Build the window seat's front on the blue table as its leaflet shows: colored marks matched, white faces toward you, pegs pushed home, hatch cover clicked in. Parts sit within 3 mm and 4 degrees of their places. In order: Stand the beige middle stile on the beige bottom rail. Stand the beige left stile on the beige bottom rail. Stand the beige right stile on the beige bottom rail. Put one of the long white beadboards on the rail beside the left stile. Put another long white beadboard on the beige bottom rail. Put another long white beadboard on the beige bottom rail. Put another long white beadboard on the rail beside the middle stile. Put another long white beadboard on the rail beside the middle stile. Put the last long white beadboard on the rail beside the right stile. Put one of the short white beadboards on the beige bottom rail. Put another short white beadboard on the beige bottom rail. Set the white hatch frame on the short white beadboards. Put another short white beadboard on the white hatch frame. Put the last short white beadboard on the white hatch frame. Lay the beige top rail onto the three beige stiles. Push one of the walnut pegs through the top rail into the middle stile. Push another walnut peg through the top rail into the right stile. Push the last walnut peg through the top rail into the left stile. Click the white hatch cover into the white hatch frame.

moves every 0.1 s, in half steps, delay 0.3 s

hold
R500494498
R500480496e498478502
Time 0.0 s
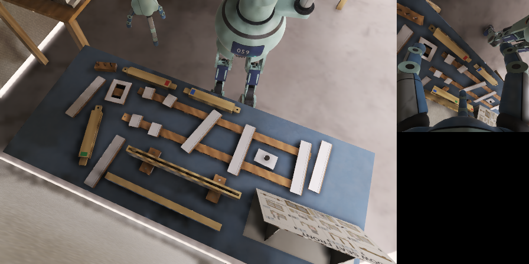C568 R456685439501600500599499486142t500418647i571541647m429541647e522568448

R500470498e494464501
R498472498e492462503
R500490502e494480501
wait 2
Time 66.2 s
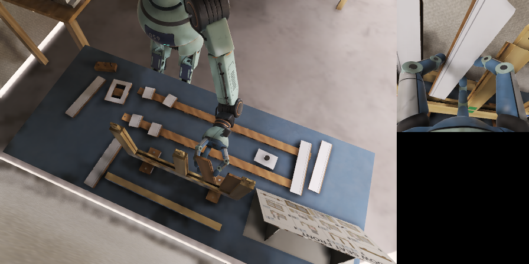C568 R508701301460502408410519540055t500455647i527515646m474515648e508625397

hold
R502502500500498498500
R506510501502498496500
R510516501505498494500
R508518501504498496500
R504514500
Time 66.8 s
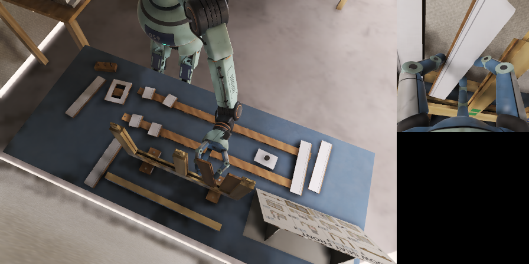C568 R509703300461501408410520538055t500455647i527515646m474515648e508629396

R504512498
R506508497
R508506497
R508502497
hold
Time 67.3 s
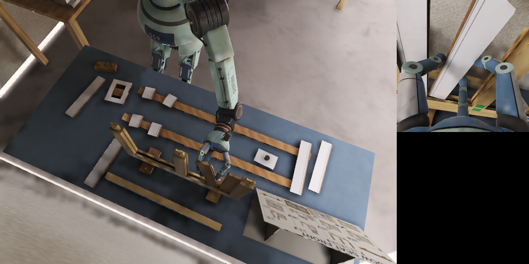C568 R510707300462504407410521538055t500455647i527515646m474515648e509631397

hold
R500500500
hold
Rt500491500i502501501m497501499
Rt500488500i502502502m496501499
Rt500487500
Rt500493499i501501501
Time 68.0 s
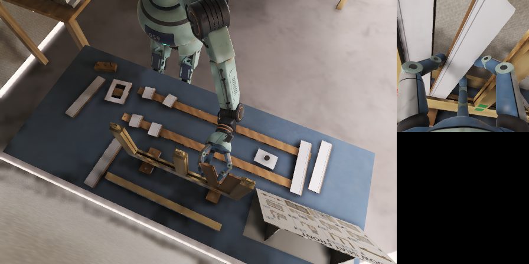C568 R512708299462504407410521538055t500455647i527515646m474515648e510632397

Rt500500499i499500500m500500499
Rt500506499i499499499m501500500
Rt500510499
Rt500506500
Rt500501501
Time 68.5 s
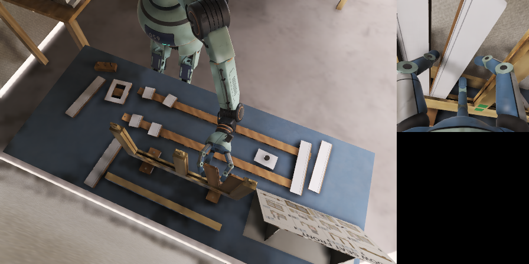C568 R512708299462504407410521538067t500443647i529517648m471516646e510632397

Rt500498501m501500500
hold
hold
R500500502500486500500
R497500506500472500500
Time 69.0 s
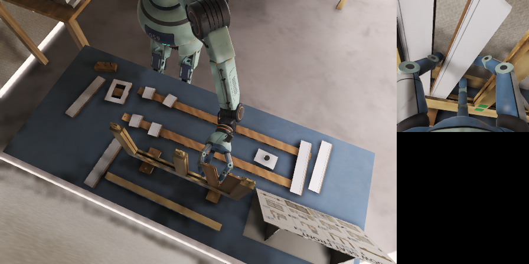C568 R512708299462504407410521538061t500450647i528516647m472516647e510632397

R495500508500464502500
R497500506500462504500
R506506503501466508500
R514508497503474514500
R517508496502484518500
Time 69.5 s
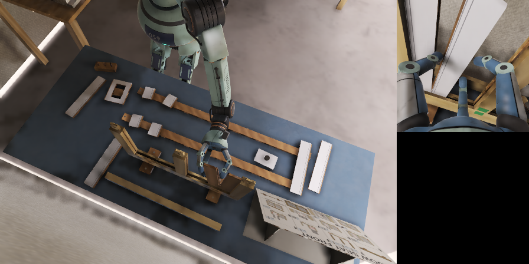C568 R512708300479504402404520522061t500449647i528516647m472516646e504628395

R519508494500494518500
R517508492500498516500
R517506494501500514500
R510504497
R504502498500500502500m500499500
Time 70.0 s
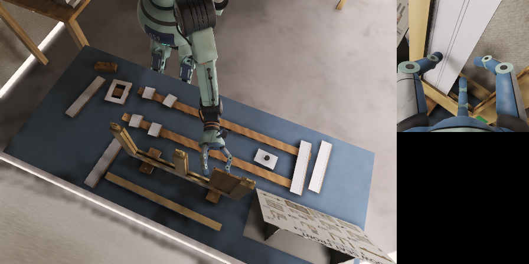C568 R516710300498504400400507502061t500449647i528516647m472516646e500628393

Rm499498500
Rm499496501
R500500504m498495501
R496500516m498494501
R497500528m498495500
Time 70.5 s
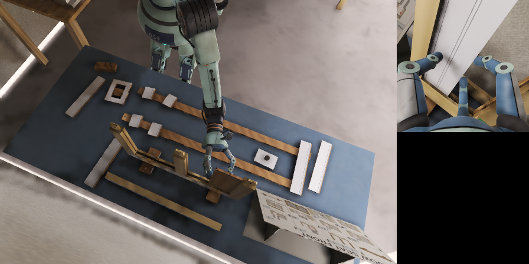C568 R518711299498504400400500502061t500449647i528516647m473517646e501629394

R498500522m500499499
Rm502502499
Rm502504499
R500500500
Rm500502500
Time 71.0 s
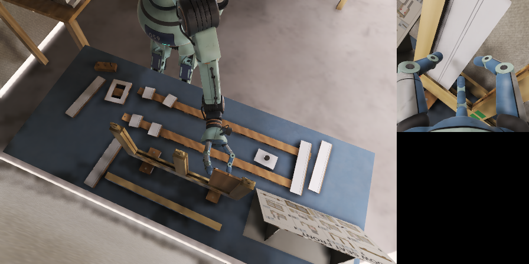C568 R518711303498504400400501502061t500449647i528516647m471512647e502628394

R502500502
R503500512
R504498522
R507496527
R507498527
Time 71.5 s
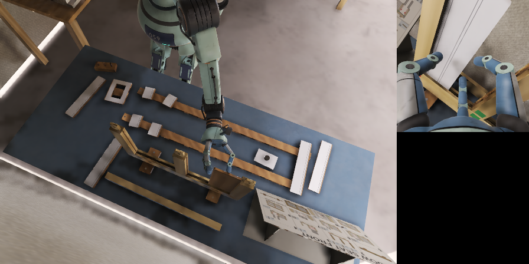C568 R518711304498504400400501502061t500449647i528516647m472516647e502628394

R508500525
R506500521
R503500512
hold
hold
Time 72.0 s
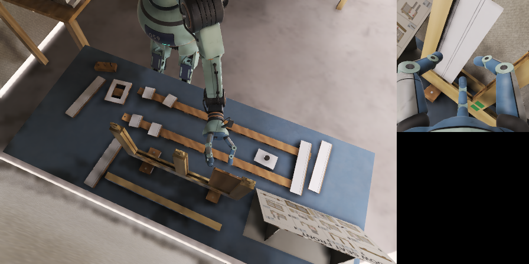C568 R519710311498504400400501502061t500449647i528516647m472516647e504625395

R500496500t500504500i503502500m496502500
R500474500t500505500i511506500m488507500
R500448500i511506500
R500420500m492505500
R500398500
R500388500
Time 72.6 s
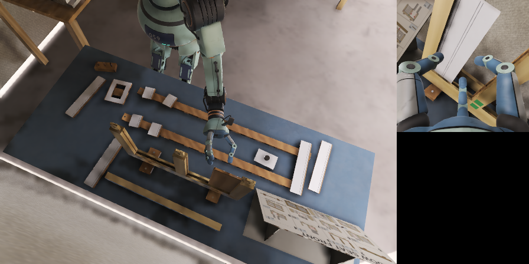C568 R520708312498504400400501502064t500452647i531518647m469518647e504623396

R498384500502500502500
R492384499505500509500
R480388500510498517500
R460416502519494534500
R443444504527488549500
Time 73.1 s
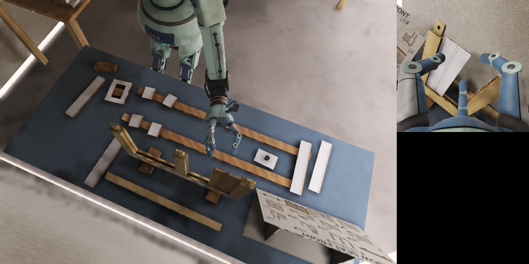C568 R520681312498505400400500502075t500454647i539522647m461522647e500599404

R435470506531484555500
R431486507532482558500
R431496507530480557500
R433496505528476557500
R431496505529474555500
